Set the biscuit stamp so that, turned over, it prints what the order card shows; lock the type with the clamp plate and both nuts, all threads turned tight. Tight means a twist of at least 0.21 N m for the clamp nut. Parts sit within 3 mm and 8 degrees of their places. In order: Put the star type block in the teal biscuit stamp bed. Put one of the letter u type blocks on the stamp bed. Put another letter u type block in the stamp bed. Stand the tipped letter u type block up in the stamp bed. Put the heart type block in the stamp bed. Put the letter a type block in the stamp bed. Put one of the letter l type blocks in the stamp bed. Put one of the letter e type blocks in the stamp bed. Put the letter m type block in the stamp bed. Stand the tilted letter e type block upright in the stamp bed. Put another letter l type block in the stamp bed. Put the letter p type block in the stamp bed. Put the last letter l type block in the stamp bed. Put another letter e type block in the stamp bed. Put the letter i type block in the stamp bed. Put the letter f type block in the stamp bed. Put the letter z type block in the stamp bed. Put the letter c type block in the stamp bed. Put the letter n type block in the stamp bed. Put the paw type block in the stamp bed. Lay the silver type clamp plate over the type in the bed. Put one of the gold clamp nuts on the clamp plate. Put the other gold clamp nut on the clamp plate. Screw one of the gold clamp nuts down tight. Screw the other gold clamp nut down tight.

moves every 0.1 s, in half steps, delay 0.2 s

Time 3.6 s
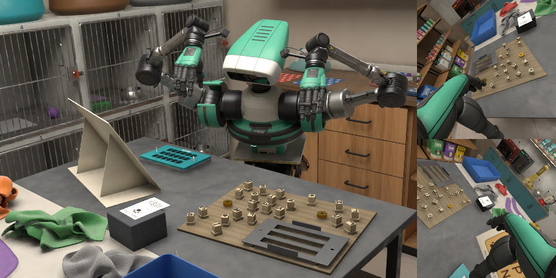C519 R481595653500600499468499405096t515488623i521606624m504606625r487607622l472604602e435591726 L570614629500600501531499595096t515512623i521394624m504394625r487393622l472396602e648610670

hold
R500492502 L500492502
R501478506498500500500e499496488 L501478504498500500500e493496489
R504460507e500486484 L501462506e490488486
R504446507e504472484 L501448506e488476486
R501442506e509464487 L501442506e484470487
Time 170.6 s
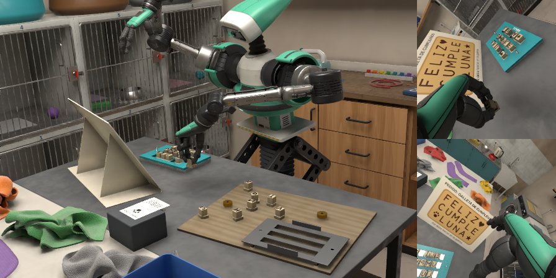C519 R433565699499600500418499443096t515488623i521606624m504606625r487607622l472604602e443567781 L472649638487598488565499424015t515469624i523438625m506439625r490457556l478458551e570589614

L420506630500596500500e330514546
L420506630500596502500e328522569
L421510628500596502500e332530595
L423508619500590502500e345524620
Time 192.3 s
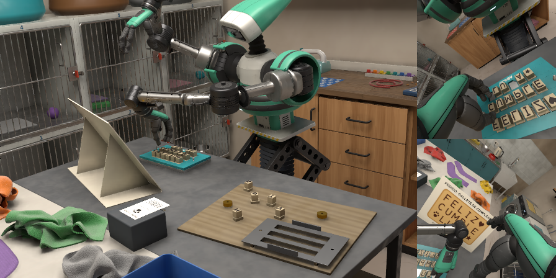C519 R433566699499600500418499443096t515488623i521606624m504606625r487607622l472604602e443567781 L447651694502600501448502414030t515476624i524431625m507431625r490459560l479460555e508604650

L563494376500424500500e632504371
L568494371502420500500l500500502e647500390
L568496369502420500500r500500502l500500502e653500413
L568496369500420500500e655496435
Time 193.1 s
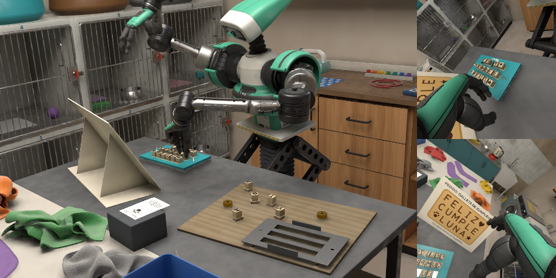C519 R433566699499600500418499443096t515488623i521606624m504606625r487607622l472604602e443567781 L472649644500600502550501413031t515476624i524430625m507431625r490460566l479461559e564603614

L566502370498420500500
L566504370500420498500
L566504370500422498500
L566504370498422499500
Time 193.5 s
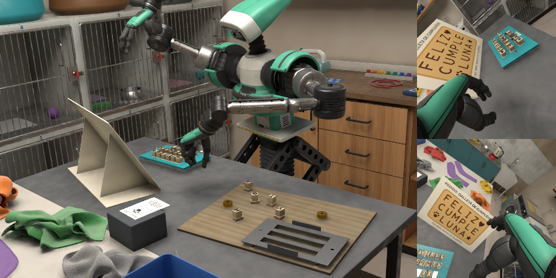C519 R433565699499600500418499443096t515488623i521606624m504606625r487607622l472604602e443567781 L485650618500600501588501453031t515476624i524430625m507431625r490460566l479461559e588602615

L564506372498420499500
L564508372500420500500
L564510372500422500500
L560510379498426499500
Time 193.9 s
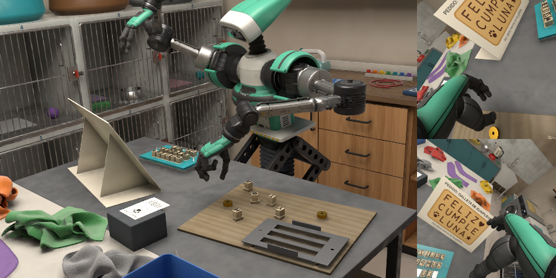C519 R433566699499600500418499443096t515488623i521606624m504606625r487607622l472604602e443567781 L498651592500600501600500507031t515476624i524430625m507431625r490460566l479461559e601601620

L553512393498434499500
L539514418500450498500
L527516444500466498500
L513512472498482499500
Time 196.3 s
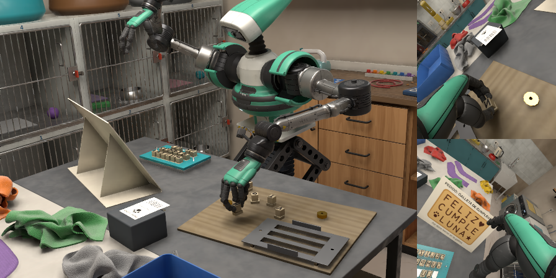C519 R433566699499600500418499443096t515488623i521606624m504606625r487607622l472604602e443567781 L510656567501600500585499552016t515467623i523436625m506437624r490460560l479461555e603601621

L461480607500568500500
L454492627500580500500
L451494639500588500500r500499498l500499498e478498487
L450496641500590500500e463498483
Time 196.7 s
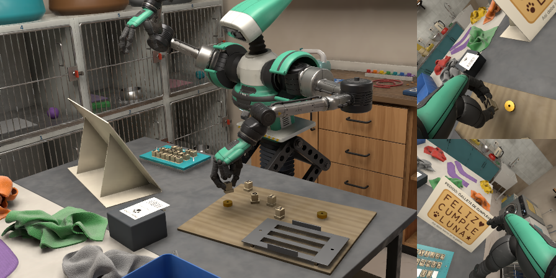C519 R433566699499600500418499443096t515488623i521606624m504606625r487607622l472604602e443567781 L503649587500600500599500512015t515467623i523436625m506437625r490459558l478460553e604601621

L450496641502590500500e445500477
L450500643502590500500e434504476
L450500641502590500500r500499499l500499500
L448500642502590500500
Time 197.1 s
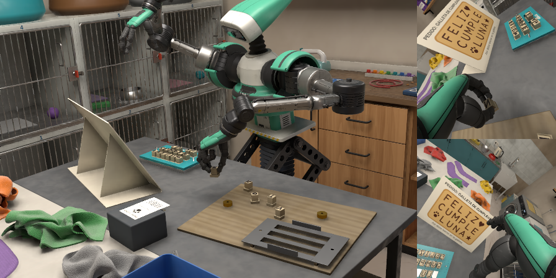C519 R433566699499600500418499443096t515488623i521606624m504606625r487607622l472604602e443568781 L493649615500600500588499452015t515467623i523436625m506437625r490458556l478459551e594601617

L450502643502590500500
L450502643502590500500e376508491
L450502641500588500500e364506502
L450504641500588502500e354506517
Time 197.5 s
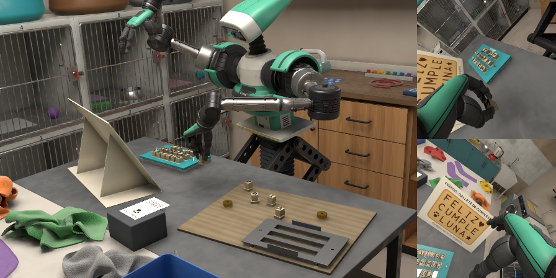C519 R433566699499600500418499443096t515488623i521606624m504606625r487607622l472604602e443567781 L483649644501600500542500409015t515467623i523436625m506437625r490457556l478458551e572603614

L451508641502588500500e347510533
L451508641502588500500e341508555
L452510634500584500500e349508572
L456508625500578502500e365506584
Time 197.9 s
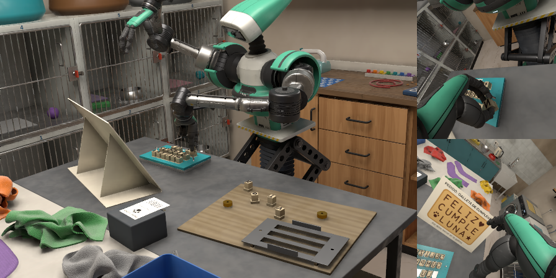C519 R433566699499600500418499443096t515488623i521606624m504606625r487607622l472604602e443567781 L474650668501600500489500401015t515467623i523436625m506437625r490457556l478458551e550603617

L465514604500564502500e391508582
L474514577500548502500e422506567
L485512545500528502500e456504544
L495506520500512502500
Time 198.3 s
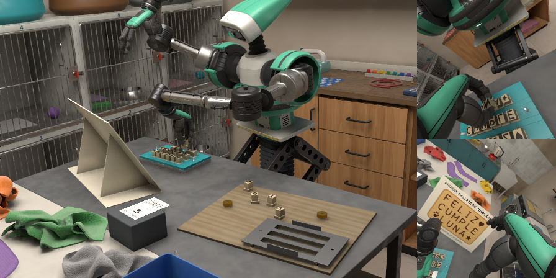C519 R433566699499600500418499443096t515488623i521606624m504606625r487607622l472604602e443567781 L465653693500600500439501420015t515467623i523436625m506437625r490457556l478458551e519605636

hold
L502500500500500500500
hold
hold
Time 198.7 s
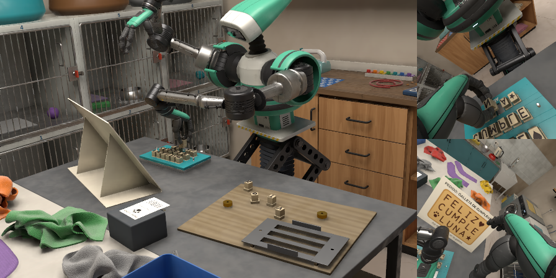C519 R433566699499600500418499443096t515488623i521606624m504606625r487607622l472604602e443567781 L465654696500600501435500424015t515467623i523436625m506437625r490457556l478458551e517606639

hold
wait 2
L500500498
hold
hold
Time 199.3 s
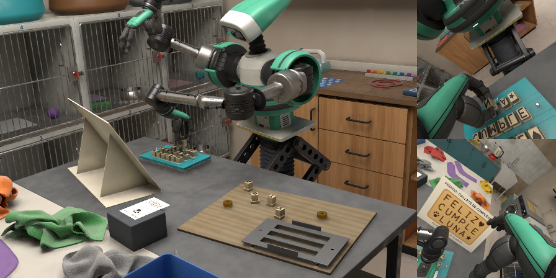C519 R433566699499600500418499443096t515488623i521606624m504606625r487607622l472604602e443567781 L465654696500600501435501424015t515467623i523436625m506437625r490457556l478458551e517606639

hold
L500512500501506496500
L500526500502510491500
L500532500
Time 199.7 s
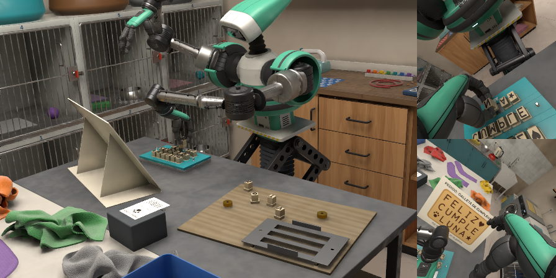C519 R433566699499600500418499443096t515488623i521606624m504606625r487607622l472604602e443567781 L465654695501600501434501425015t515467623i523436625m506437625r490457556l478458551e517606639

L498528500500504498500
L500522498t500488496
L500516500
L500510500
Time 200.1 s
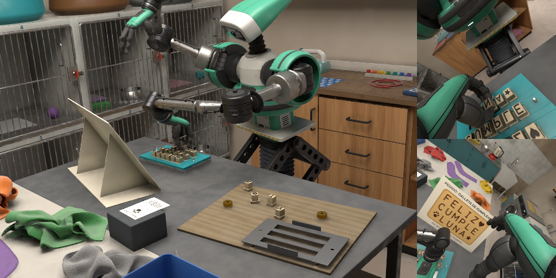C519 R433566699499600500418499443096t515488623i521606624m504606625r487607622l472604602e443567781 L464660695504600501431503427015t515467623i523436625m506437625r490457556l478458551e515609641

hold
hold
hold
L502502500t500494498i500503499m500504498
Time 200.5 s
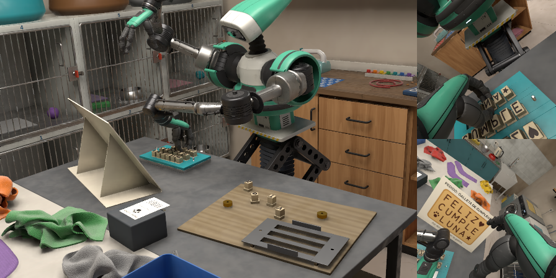C519 R433566699499600500418499443096t515488623i521606624m504606625r487607622l472604602e443567781 L464662695504600501431503427015t515467623i523436625m506437625r490457556l478458551e515610642

L502504500t500499500i500500501m500501500
Lt500501500i500499500m500499500
L500500500500502500500t500501500i500498500m500498500
hold
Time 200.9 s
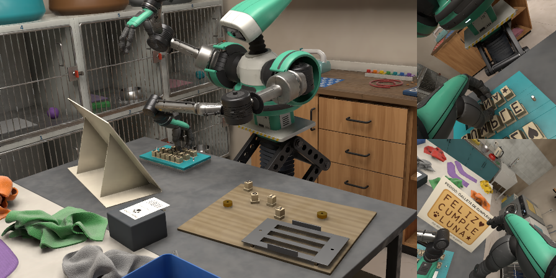C519 R433566699499600500418499443096t515488623i521606624m504606625r487607622l472604602e443567781 L465662695504600501431503427018t515468624i524435625m506436625r490457556l478458551e515610641

L500496500500498500500t500501500
L500482500
L501466498t500503500i500498500m500498500e500480494
L509448485500490500500t500504500m500497500r500500501e513472478
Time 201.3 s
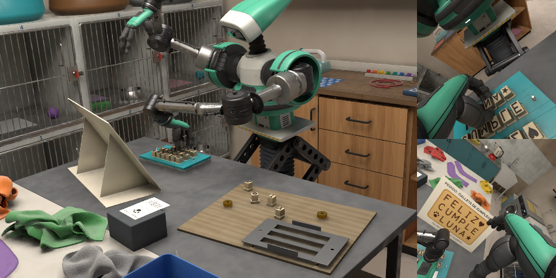C519 R433566699499600500418499443096t515488623i521606624m504606625r487607622l472604602e443567781 L465661695504600501432503427020t515469623i524434625m506435625r490457556l478458551e515610641

L519440468500480500500t500505500m500496500r500503503l500500503e535472458
L536452441500462500500i500499500r500502506l501502505e567482431
L551472417500446500500t500503501r500501504l501503506e602492414
L564490395500432500500i500499501r500500506l500501503e637498407
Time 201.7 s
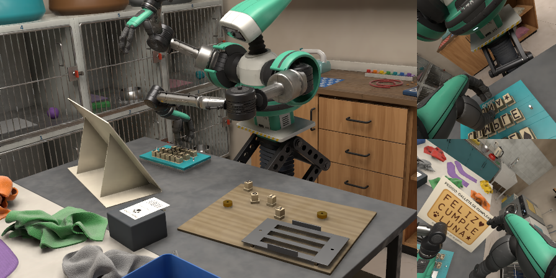C519 R433566699499600500418499443096t515488623i521606624m504606625r487607622l472604602e443567781 L468651689503600501442503419028t515474623i524432625m506431625r490460559l478459553e522604633

L570492381500424500500t500502501l500500502e664496414
L575496375500418500500i500499500r500500504l500500502e675496434
L575498375500418500500e681494458
L575498375498418500500e675490482
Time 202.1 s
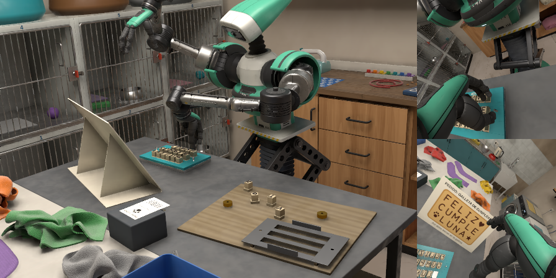C519 R433566699499600500418499443096t515488623i521606624m504606625r487607622l472604602e443568781 L481649666502600502490502401031t514476625i524431626m506430625r490460565l478460558e553604616

L575502373498418500500l501500501e670490502
L573502374498418500500e658490519
L573504374500418500500e643490533
L573504374500418498500l500501501
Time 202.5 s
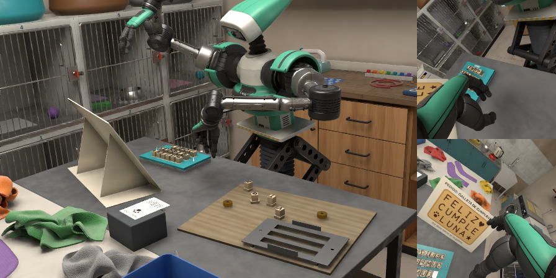C519 R433566699499600500418499443096t515488623i521606624m504606625r487607622l472604602e443568781 L496649641500600502546502411031t514476625i524430625m506430625r490459566l479460559e587602615

L575508375498420499500
L575508375498420499500m500500501
L573510376498420499500
L567512384498424499500e562494542
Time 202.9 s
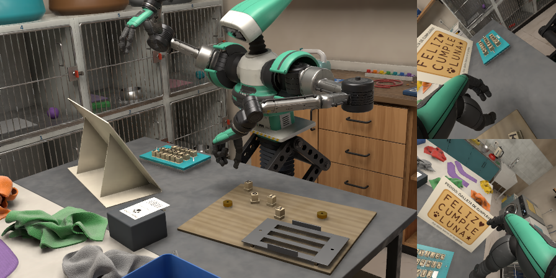C519 R433566699499600500418499443096t515488623i521606624m504606625r487607622l472604602e443567781 L511651616499600501587501450031t514477625i524430625m506430625r490460566l479461560e610599624

L558514398498434499500
L544516423498450500500
L532518446500464500500
L516512473500482500500
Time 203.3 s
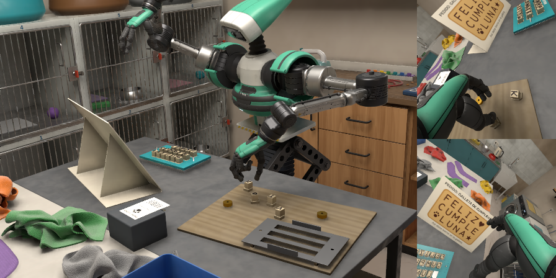C519 R433566699499600500418499443096t515488623i521606624m504606625r487607622l472604602e443567781 L523654595500600500600500494031t514477625i524430625m506430626r490460566l479461560e620598631

L506504490498494499500
hold
hold
L498498500500500500500
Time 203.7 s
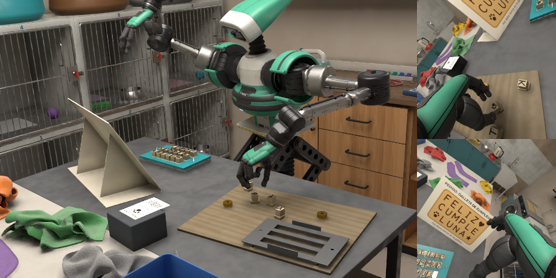C519 R433566699499600500418499443096t515488623i521606624m504606625r487607622l472604602e443567781 L525655591500600500600500503031t514477625i524430625m506430626r490460566l479461560e621598632

hold
L500500500
L500512500
L495532497
L493544496502500500500t501497499m500502499
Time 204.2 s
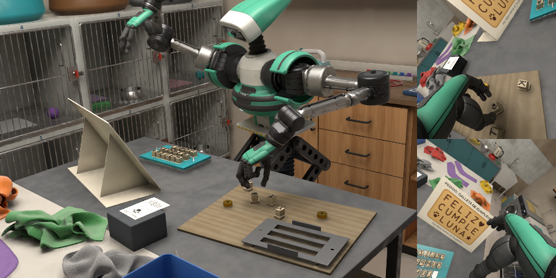C519 R433566699499600500418499443096t515488623i521606624m504606625r487607622l472604602e443567781 L525656591500600500600500503031t514477625i524430625m506430626r490460566l479461560e620598632

L495542497t501492499i500502500m500504499r500500499l500499498
L500526498500500500500t500494500i500504500m500506500r500500501l500500499
L500512502t500491500i500510500m500509500
Lt500498500i500510500m500504500r500500501l500500501
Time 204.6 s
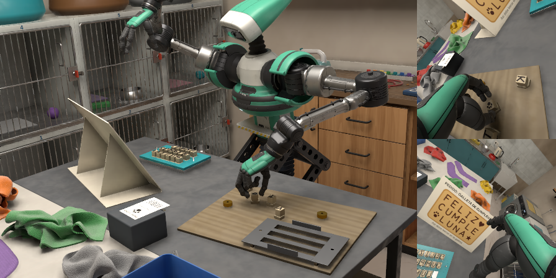C519 R433566699499600500418499443096t515488623i521606624m504606625r487607622l472604602e443567781 L524664591501600501600499503023t515471624i524432625m506434625r490460565l478461559e618598630

Lt500502500i500505500m500501500
Lt500496499i499500499m500502499
Lt501487497i499501499m500505498r500500497l501500498
Lt502481494i499505498m499508497
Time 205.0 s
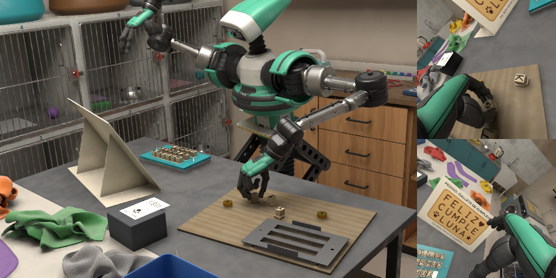C519 R433566699499600500418499443096t515488623i521606624m504606625r487607622l472604602e443567781 L524664591500600500600500503018t515471624i524438625m506438625r490460566l478461560e618598630

Li499507498r500500497l501499497
L500492500i499508498m499509497r500500497l501500497
L500478500t501485495i499509497m500510496
L496454507500504500500r500500497l500500498
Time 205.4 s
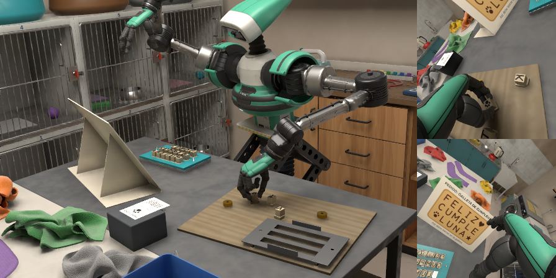C519 R433566699499600500418499443096t515488623i521606624m504606625r487607622l472604602e443567781 L524664591500600500600500503015t515467624i524437625m506438625r490460563l479460556e618598630

L487430522500512500500r500500497l500500498
L473430546500526500500
L454454572500540500500i499507498r500499497l500499498
L438480596500554500500
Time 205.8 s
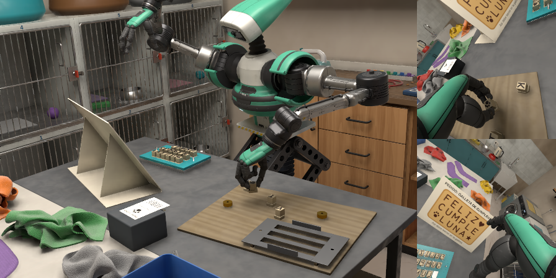C519 R433565699499600500418499443096t515488623i521606624m504606625r487607622l472604602e443567781 L522652595500600500600500494015t515468624i524438625m507438625r491460559l479461554e619598631

L428492614500564500500
L422494623500570500500r499499498l500499499
L421496626502572500500
L419496626502572500500e399514452
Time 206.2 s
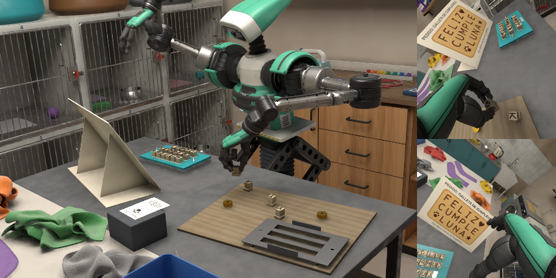C519 R433566699499600500418499443096t515488623i521606624m504606625r487607622l472604602e443567781 L508649617500600499589499454015t515468624i524438625m507438625r490459557l479459552e608599623

L419498626502570500500e379510457
L419498626500570500500e371508465
L421500626500570502500e356510477
L421500626500572502500e345512492
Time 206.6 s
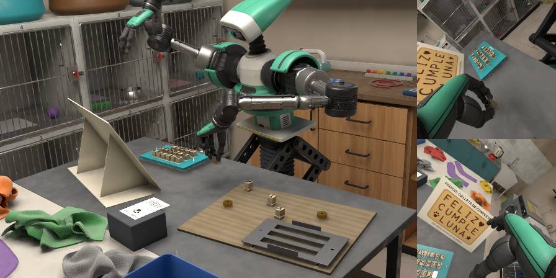C519 R433566699499600500418499443096t515488623i521606624m504606625r487607622l472604602e443567781 L492649642501600500556499417015t515468624i524438625m507438625r490458556l478459552e585602615

L421500626500572502500e337512509
L419502628502572500500e330510531
L421506628500570500500e330508552
L419504628500570502500e335506573
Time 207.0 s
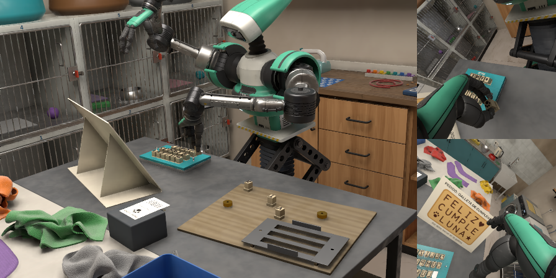C519 R433566699499600500418499443096t515488623i521606624m504606625r487607622l472604602e443568780 L476649667501600500508500400015t515468624i524438625m507438625r490458556l478459552e552604616

L421508628500570502500e341506597
L424508623500568502500e354502616
L430512613500564502500e374500629
L444514595500552502500e405500619
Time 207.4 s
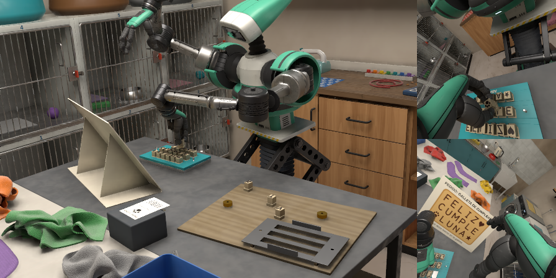C519 R433565699499600500418499443096t515488623i521606624m504606625r487607622l472604602e443567781 L460651692501600500461501408015t515468624i524438625m507438625r490458556l478459552e520605635

L458516571500538502500
L474512542499522502500
L488506518
L499500502500502500500
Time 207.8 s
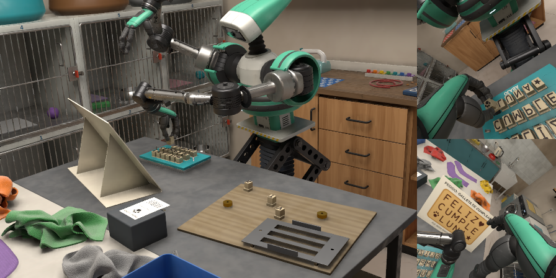C519 R433566699499600500418499443096t515488623i521606624m504606625r487607622l472604602e443567781 L451654708501600500436501423015t515468624i524438625m507438625r490458556l478459552e506605655

hold
L500500500
hold
hold
